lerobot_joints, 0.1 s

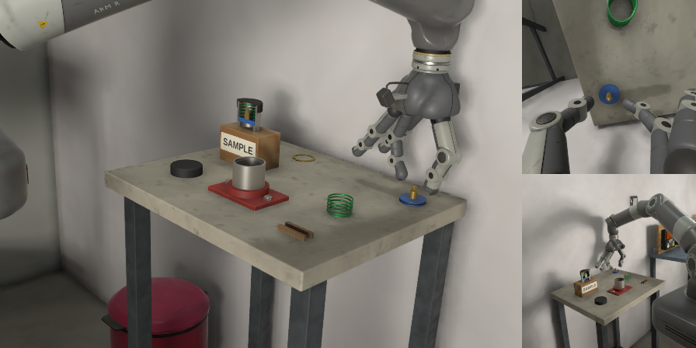R joints 29 61 35 53 -58 87 -111, 767 -173 852, 0 0 -100, 8 100 0, 49, tips 0 -38 176, 30 122 159, 0 35 178, -30 122 159. Torso joints 667. Base. Camera -20 -857 1187, 54 78 -33, 83 -55 4
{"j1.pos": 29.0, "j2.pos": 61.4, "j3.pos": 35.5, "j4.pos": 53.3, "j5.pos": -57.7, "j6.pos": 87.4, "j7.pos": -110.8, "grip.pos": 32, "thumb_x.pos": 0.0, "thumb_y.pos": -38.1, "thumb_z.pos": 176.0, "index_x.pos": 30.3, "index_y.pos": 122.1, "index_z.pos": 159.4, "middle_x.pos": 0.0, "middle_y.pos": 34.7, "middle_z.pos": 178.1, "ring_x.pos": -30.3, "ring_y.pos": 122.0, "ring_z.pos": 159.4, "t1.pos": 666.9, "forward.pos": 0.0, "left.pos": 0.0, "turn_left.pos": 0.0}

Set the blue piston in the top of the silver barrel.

{"j1.pos": 29.1, "j2.pos": 62.2, "j3.pos": 35.4, "j4.pos": 53.8, "j5.pos": -57.4, "j6.pos": 85.8, "j7.pos": -109.9, "grip.pos": 19, "thumb_x.pos": 0.0, "thumb_y.pos": -26.2, "thumb_z.pos": 176.0, "index_x.pos": 30.3, "index_y.pos": 125.2, "index_z.pos": 156.4, "middle_x.pos": 0.0, "middle_y.pos": 23.0, "middle_z.pos": 178.1, "ring_x.pos": -30.3, "ring_y.pos": 125.2, "ring_z.pos": 156.4, "t1.pos": 667.0, "forward.pos": 0.0, "left.pos": 0.0, "turn_left.pos": 0.0}
